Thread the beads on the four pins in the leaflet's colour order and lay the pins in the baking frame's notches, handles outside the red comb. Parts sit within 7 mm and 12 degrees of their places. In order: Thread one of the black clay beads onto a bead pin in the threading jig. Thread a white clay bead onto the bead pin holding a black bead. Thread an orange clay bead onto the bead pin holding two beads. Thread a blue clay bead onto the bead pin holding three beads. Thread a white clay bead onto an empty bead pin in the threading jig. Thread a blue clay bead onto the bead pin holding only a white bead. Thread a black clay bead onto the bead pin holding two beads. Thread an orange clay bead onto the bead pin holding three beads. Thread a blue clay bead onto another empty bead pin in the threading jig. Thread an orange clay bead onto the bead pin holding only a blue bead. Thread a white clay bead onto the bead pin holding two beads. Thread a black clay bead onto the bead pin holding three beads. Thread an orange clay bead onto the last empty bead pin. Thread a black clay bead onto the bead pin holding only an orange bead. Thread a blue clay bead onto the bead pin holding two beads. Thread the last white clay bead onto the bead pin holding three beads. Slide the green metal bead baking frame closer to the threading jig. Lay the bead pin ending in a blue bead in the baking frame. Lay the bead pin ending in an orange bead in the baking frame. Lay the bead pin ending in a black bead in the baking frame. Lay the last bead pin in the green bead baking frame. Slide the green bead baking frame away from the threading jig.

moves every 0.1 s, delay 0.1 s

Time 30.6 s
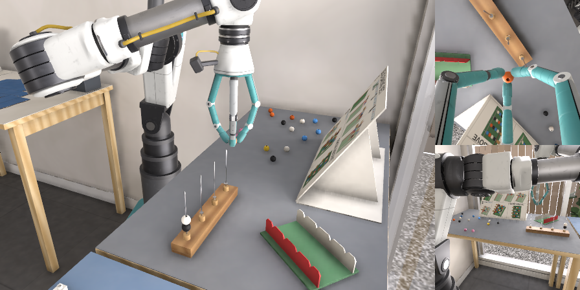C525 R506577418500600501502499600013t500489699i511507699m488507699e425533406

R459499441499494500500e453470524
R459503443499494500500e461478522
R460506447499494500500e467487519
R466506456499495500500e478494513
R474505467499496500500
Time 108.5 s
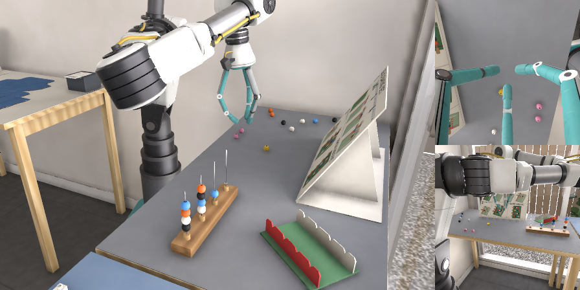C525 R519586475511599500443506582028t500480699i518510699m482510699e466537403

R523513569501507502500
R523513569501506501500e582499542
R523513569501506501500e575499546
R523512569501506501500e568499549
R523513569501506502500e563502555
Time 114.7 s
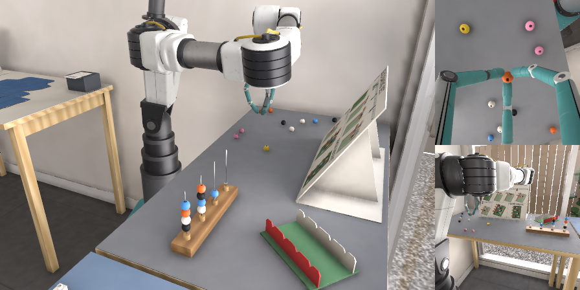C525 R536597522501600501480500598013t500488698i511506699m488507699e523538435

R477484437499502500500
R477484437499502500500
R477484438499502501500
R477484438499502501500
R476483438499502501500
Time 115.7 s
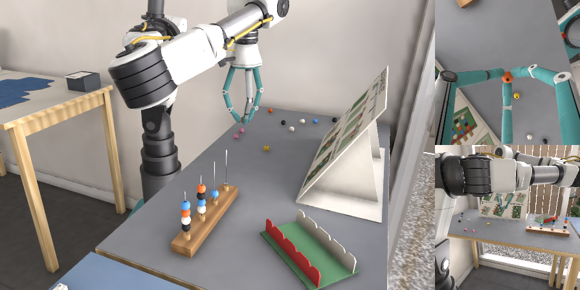C525 R517585468501600501485499599013t500488698i511507699m488507699e463538403

R476488437499502501500
R476490437499502500500t500508498i487494495m514492495
R476492437499502500500e438506509
R476494436499502500500e443506512
R477495438499502500500e450507512
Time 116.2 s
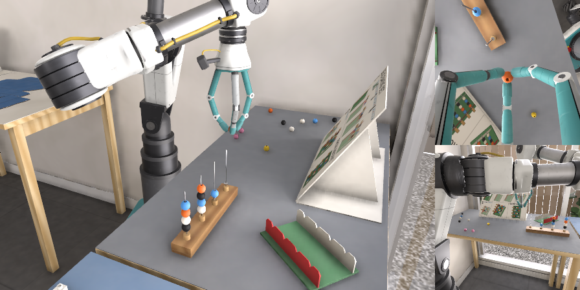C525 R507581442500600501488499599013t500488699i510507699m487507699e433538403

R478497442499502500500e457501513
R481498452498502500500e465494512
R486499465e474489510
R492498479e483489507
R496498490
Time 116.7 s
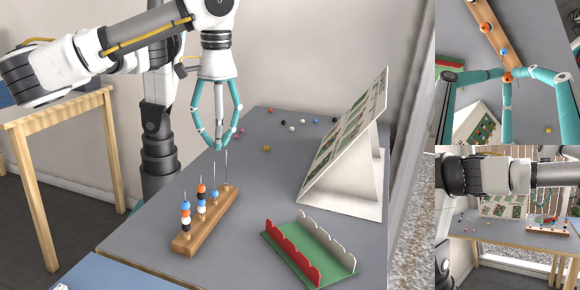C525 R499580419500600500491500600013t500488699i510507699m487507699e416538408

R498498497
hold
hold
hold
hold
Ri488493495m515493494
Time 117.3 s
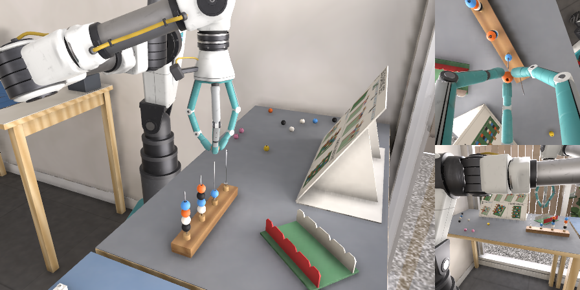C525 R498580416500600499491501600013t500488699i510507699m487507699e414537409

hold
R500498502
hold
hold
hold
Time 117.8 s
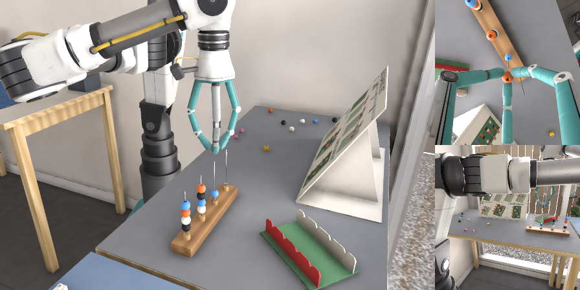C525 R498580416500600499491501600013t500488699i511506699m488507699e414537409

R499504501
R498509501e492495504
R498514501e490492505
R498517501e490492505
R499517502e492495504
R499518501e492497504
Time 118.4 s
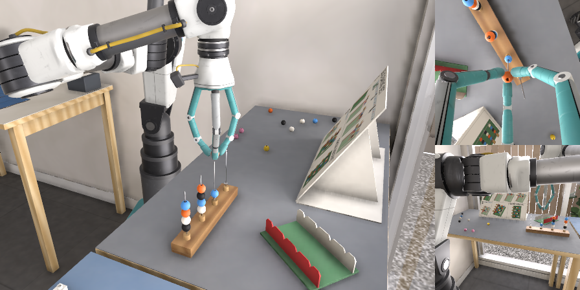C525 R498584416500600499491501600013t500488699i511506699m488507699e412535410

R498525501
R499532501
R499536502
R499535502
R499528502
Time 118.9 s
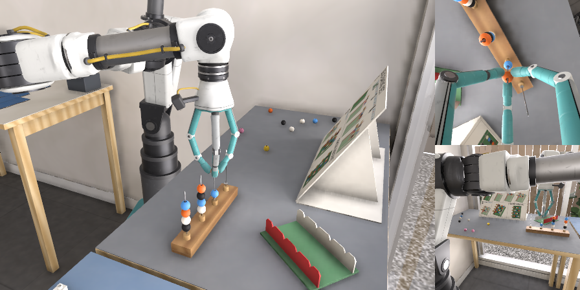C525 R498596416500600499491501600013t500488699i511506699m488507699e409534411

R499520501
R499510501
hold
hold
hold
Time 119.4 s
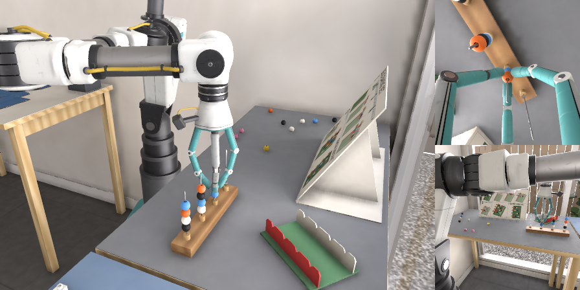C525 R498604416500600499491501600013t500488699i511506699m488507699e408533412

Rt500506498i491496497m510494496
R500496501t500502499i497499499m504498499
R500491501t500499500i501500500m499500500
R500483501t500499500i501500500m499501500
R499469502t500498500i501501500m499501500e502503499
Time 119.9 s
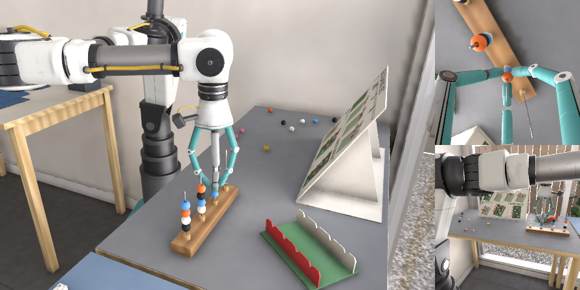C525 R498603416500600499491501600016t500487699i512507699m486508699e408533412

R500456503t500498500i502501500m499501500e506504497
R503445508t500495500i504502500m497502500e515506493
R508444517t500495500i504502500e522498491
R517458532i503502500e532497487
R525476547
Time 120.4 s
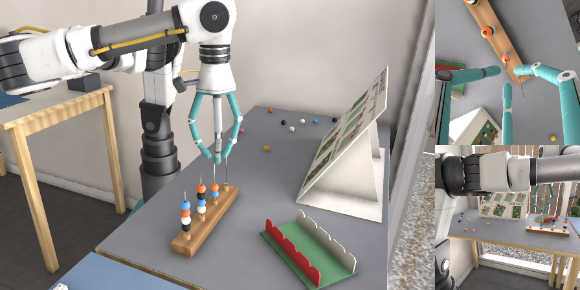C525 R500584419501600499491501600026t500481699i516509699m483510699e412534410

R531492557501500501500
R533501561
R533505562
R533507563
R533509562
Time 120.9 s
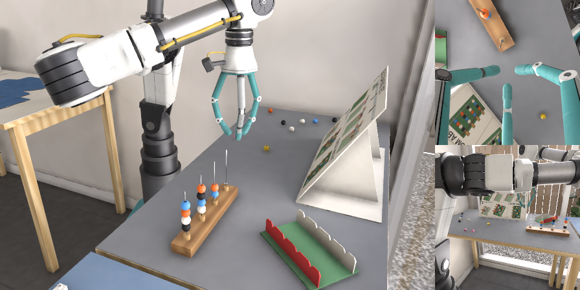C525 R513582442500600499491501600027t500480699i517510699m483510699e436537403

R533511562e575516501
R533513561
R532514561
R532515561e570510516
R532515561e566505519
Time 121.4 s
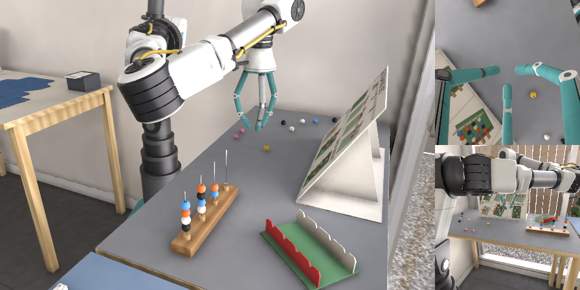C525 R527587467500600499491501600027t500480699i517510699m483510699e470544404

R532514561501500499500e562496523
R532514561e559490526
R533514561e558492530
R533515560e557497535
R532515560
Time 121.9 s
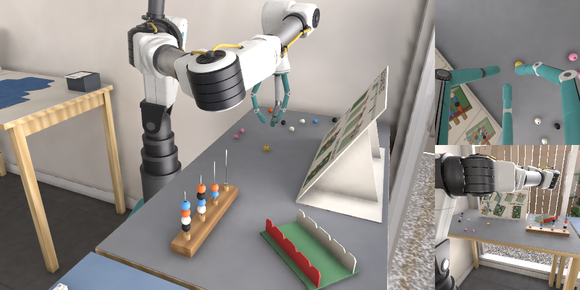C525 R541594492500600500491500600027t500480699i517510699m483510699e499543415

R532515560
R532515561
R532515561
R532516561
R532516560
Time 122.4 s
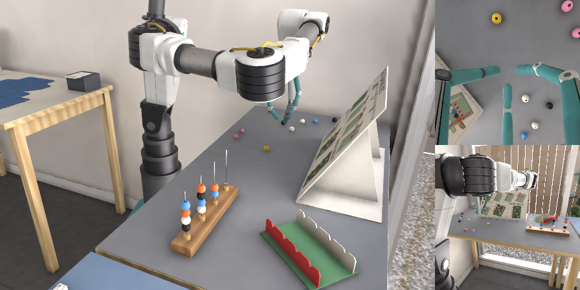C525 R555601516499600500491500600027t500480699i517510699m483510699e522545433

R529518555
R525520548
R517520534501500499500
R510518520
R504512509
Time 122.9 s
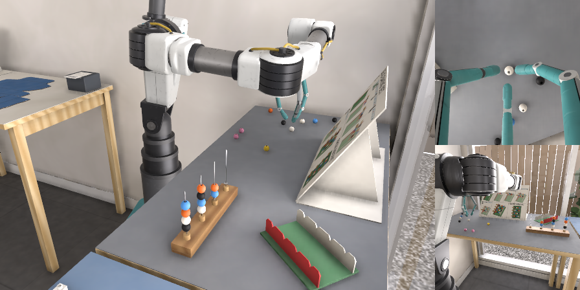C525 R566609536499600500491500600027t500480699i517510699m483510699e536548453

hold
hold
hold
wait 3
R499499500
hold
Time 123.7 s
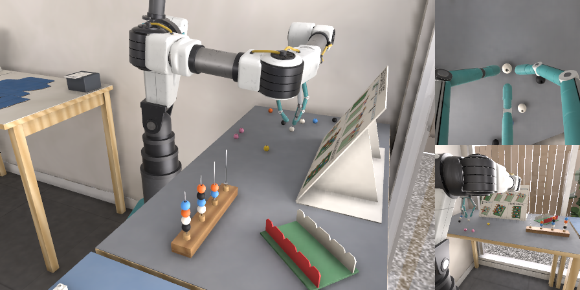C525 R567611537500600501491499600027t500480699i517510699m483510699e536550454

hold
hold
R499503501
R499508501
R499514501499500500500
R499517501
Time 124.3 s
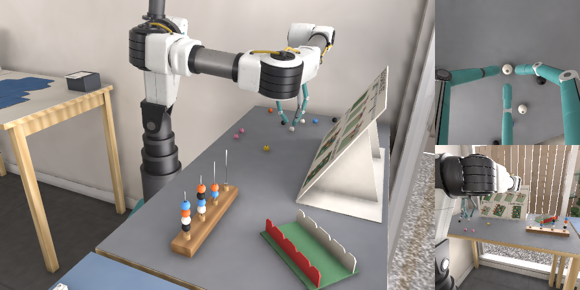C525 R567613537500600501491499600027t500480699i517510699m483510699e536551454

R499516501
R499513501
R499508501
hold
hold
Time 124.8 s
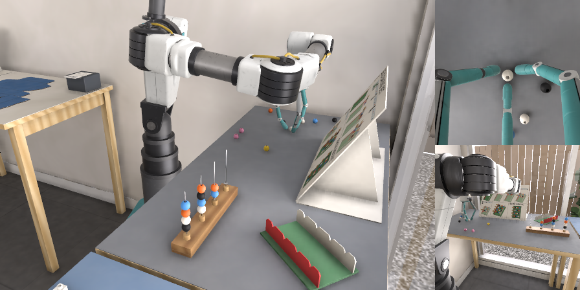C525 R567619537500600500491500600027t500480699i517510699m483510699e536554454

hold
hold
Rt500503500i496498500m504498500
hold
Rt500503500i496498500m504498500
Rt500503500i496498500m504498500
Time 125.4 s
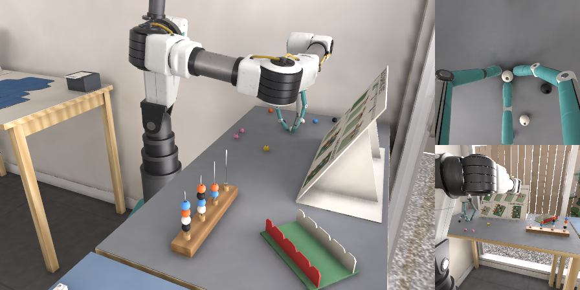C525 R566619537500600500491500600020t500483699i514508699m486508699e536554454

Rt500503500i497498500m504498500
Rt500503500i496498500m504498500
Rt500501500i497498499m503498499
Rt500505498i492495496m508495496
Rt500510496i487492494m513492494
hold
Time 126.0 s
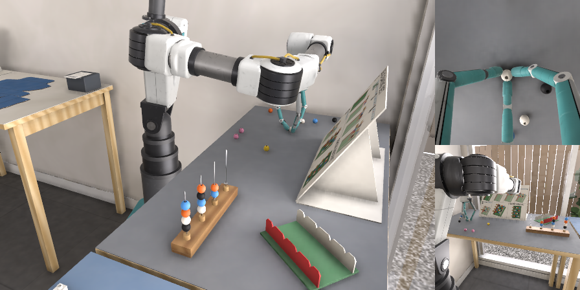C525 R566619537500600500491500600013t500485699i511506699m489506699e536554454

R499498501
R499497501
R499491500
R498484499
R493475491
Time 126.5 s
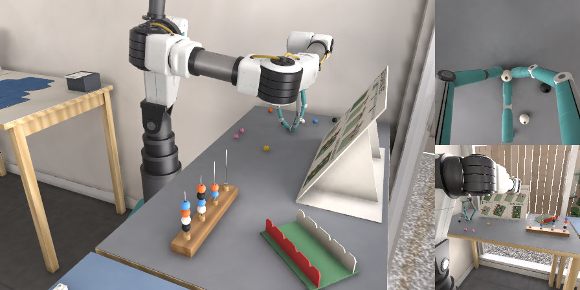C525 R566618537500600500491500600013t500486698i510507699m490506699e536553454

R486469478
R478468463e479483463
R471472451
R467476444
R466479442i489491495
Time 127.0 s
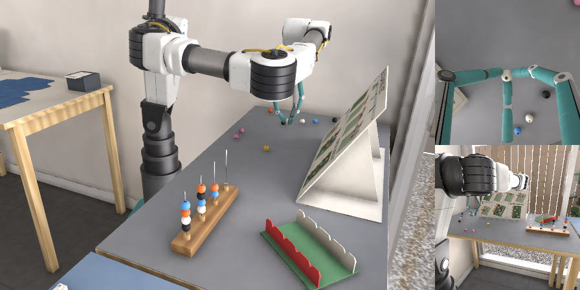C525 R559606524501600500491500600013t500486698i510507699m490506699e530548444

R465480442
R465480442
R465480441t500506498i493494497m507495497
R465480441t500507498i492494497m508494497
R465480441t500507498i493494497
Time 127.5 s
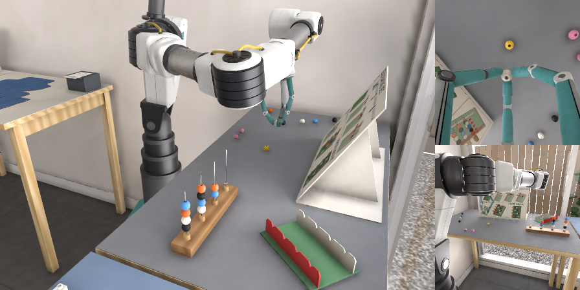C525 R545598499501600501491500600013t500485698i511506699m490506699e510544422

R465480442m507495497
R465479442499499501500t500507498
R465480442
R465480441
R465480441
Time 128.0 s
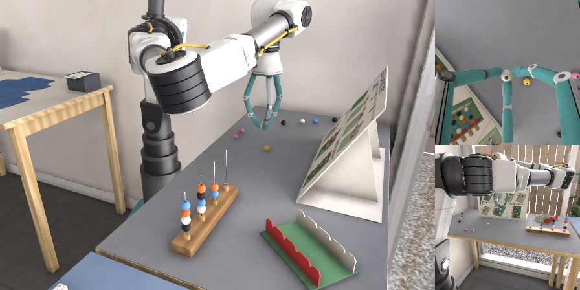C525 R531590474500600500490500600013t500485699i511506699m490506699e482542407

R465480441
R465481441
R465483441
R465485441
R465487440
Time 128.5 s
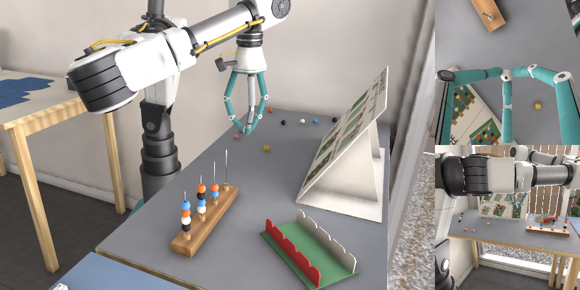C525 R516583448500600501490499600013t500485699i511506699m490506699e450539402

R464489440e433498511
R465492441e441502513
R467495445e447503514
R472497453e457496514
R479498466e467491512
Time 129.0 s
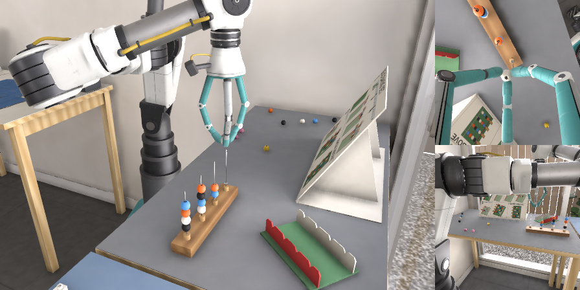C525 R503580424500600501490499600013t500485699i511506699m490506699e423538406

R486498479e478489509
hold
R497498497
hold
hold
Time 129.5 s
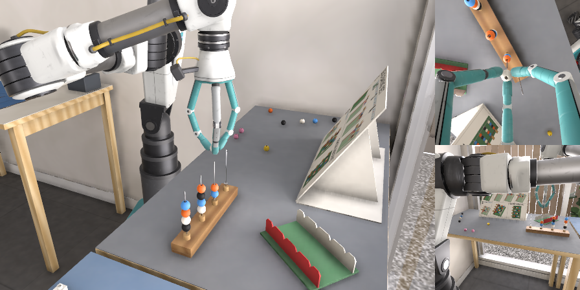C525 R498580416500600500490500600013t500485699i511506699m490506699e414535409

hold
R500505502e496496502
R500511503e492491504
R499516503
R499517503
R499519502i494494498m506494498
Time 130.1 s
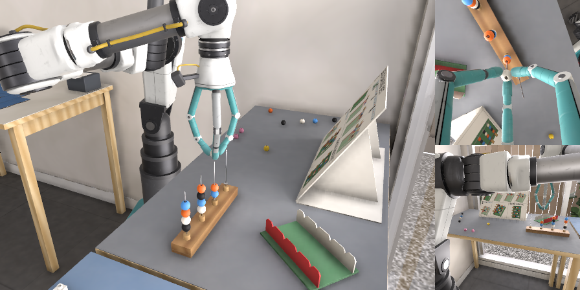C525 R498584416500600500490500600013t500485699i511506699m490506699e413533410

R499522501
R499528501
R500533501
R500530501
R499522501
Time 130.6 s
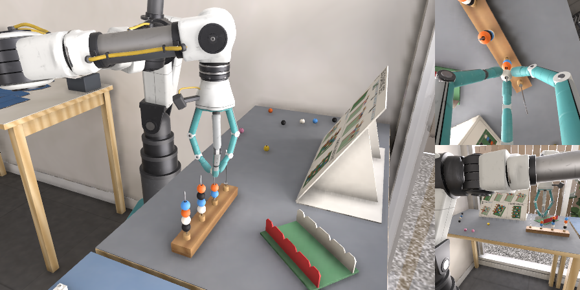C525 R498595416499600500490500600013t500485699i511506699m489505699e410532411

R499512501
hold
Rm507495497
hold
hold
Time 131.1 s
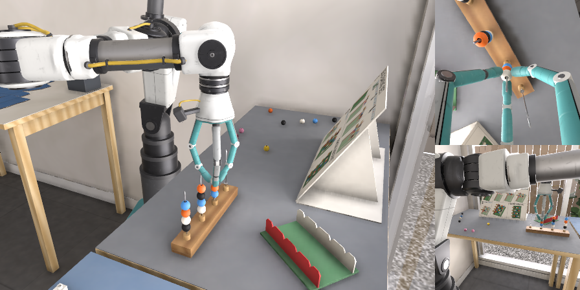C525 R498600416500600500490500600013t500485699i511506699m489505699e409532411

Rt500503499i497497499m504498499
R500496502t500501500i499500500m499500500
R499490502t500499500i501500500m499500500
R499481502t500498500i501501500m498500500
R500466502t500498500i502501500m498501500e503503498
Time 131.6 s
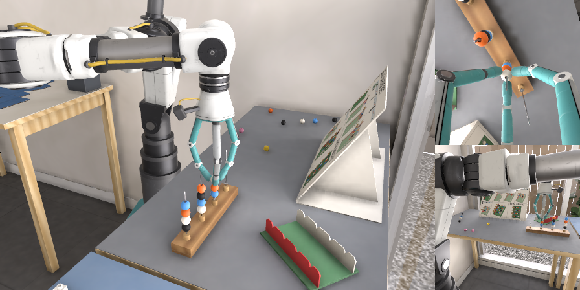C525 R498598417500600500490500600016t500484699i512507700m488506699e409532411

R502454505t500498500i503501500m498501500e510505495
R508452518t500497500i505502500m496503500
R515459535t500498500i504502500m496503500
R522474551
R527488561i501501500
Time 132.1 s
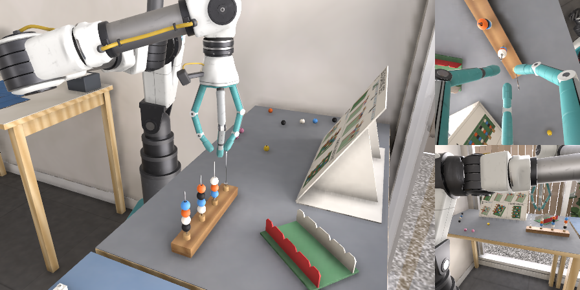C525 R501582423500600500490500600026t500480699i517509700m483509699e415533409

R529498565t500500501
R529504567
R529507567
R529509567
R529510567e576515500
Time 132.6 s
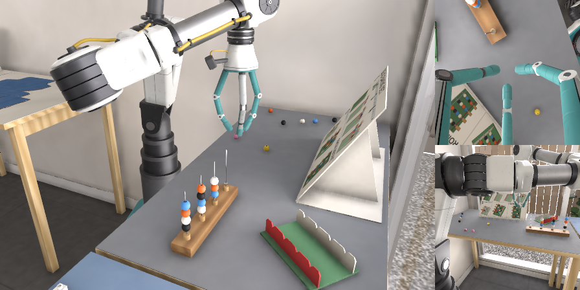C525 R514582449500600499490501600028t500480700i518510700m482510699e443539402

R529512566
R528512566
R528514566501501500500e574506518
R529514566e570497523
R529514565e566492527
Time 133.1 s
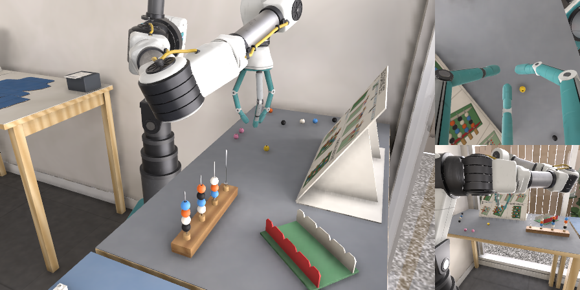C525 R526588476499600500491500600028t500480700i518510700m482510699e478544406

R529514566e563489530
R528514566e561489535
R528514565e559493540
R528514565e556499543
R528514565
